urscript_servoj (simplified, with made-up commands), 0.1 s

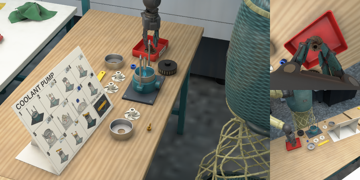R joints 125 59 31 120 -88 -58 -69, 606 -367 58, 0 0 -100, -86 -50 0, 35. Torso joints 657. Camera 122 1357 1131, 25 -75 -61, -95 -31 0
servoj([2.1851, 1.0331, 0.5476, 2.0898, -1.5289, -1.0159, -1.2112])
rq_move(174)
set_torso([0.657])

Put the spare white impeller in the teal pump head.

servoj([2.2451, 1.0248, 0.5817, 2.1222, -1.4723, -1.0778, -1.1951])
